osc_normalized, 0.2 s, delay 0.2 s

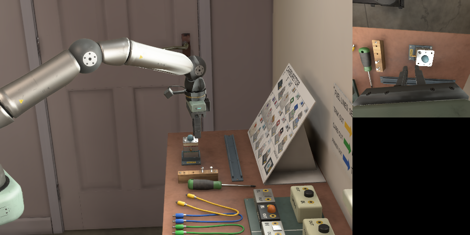R 730 -95 111, 0 0 -100, 45 90 0, 19. Base. Camera -308 -1557 845, 51 78 -35, 82 -56 -5

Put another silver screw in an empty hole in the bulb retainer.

[-0.091, -0.160, -0.055, 0.001, -0.001, -0.198, 0.66, 0.000, 0.000, 0.000]
